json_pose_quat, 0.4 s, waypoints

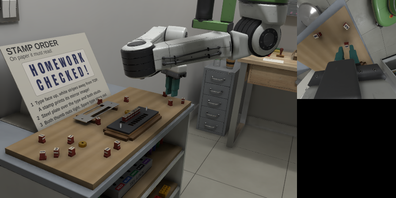R 626 -87 76, -1 0 -100, -93 36 1, 21. Base. Camera 184 1010 487, 41 -84 -35, -88 -47 7
{"arm": {"position": [0.626, -0.087, 0.076], "rotation": [0.001, 0.564, -0.826, -0.003], "gripper": 0.021}, "base": [0.000, 0.000, 0.000]}

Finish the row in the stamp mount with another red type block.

{"arm": {"position": [0.624, -0.093, 0.046], "rotation": [0.002, 0.548, -0.837, 0.002]}}
